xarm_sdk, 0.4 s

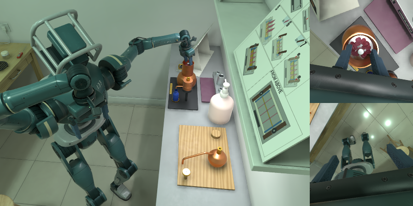R 329 -128 488, 0 0 -100, 0 -100 0, 110. L 123 783 209, 7 24 -97, 96 -29 0, 42. Base. Camera 871 -408 1117, -49 55 -68, 75 66 -1
right.set_servo_cartesian([328.6, -128.3, 487.7, 180.0, 0.0, 0.0])
right.set_gripper_position(850)
left.set_servo_cartesian([123.4, 783.0, 209.2, -179.9, -14.4, 72.8])
left.set_gripper_position(325)
base.move(0.0, 0.0, 0.0)

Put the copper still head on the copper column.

right.set_servo_cartesian([328.6, -128.5, 487.6, 180.0, 0.0, 0.0])
left.set_servo_cartesian([179.7, 735.9, 235.8, -179.9, -14.4, 66.9])
left.set_gripper_position(368)
base.move(-0.2, 0.0, 0.0)
